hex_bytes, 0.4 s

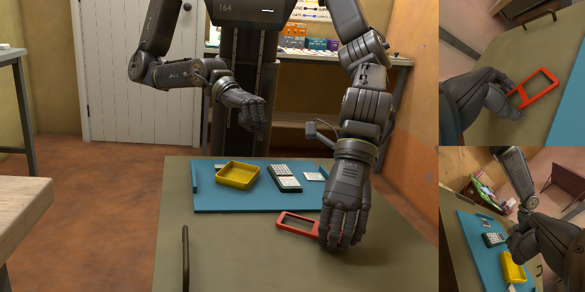R 100 256 690, 26 86 -44, 62 -50 -60, 0, tips 18 37 68, 15 40 105, 5 36 63, -9 34 56, -19 33 50. L 189 318 446, 0 100 -1, 40 1 92, 43, tips 10 -6 105, 17 -61 105, 3 -61 105, -11 -60 103, -23 -56 92. Base. Camera 331, 2 38 92, 100 -6 0

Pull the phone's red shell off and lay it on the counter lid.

7FF7FA7FF800800800FFF8008008008008008008008008008008008008008008008008008008008008003E38128587F97FF74D7FB8027517FA7FE761801800737800800800800
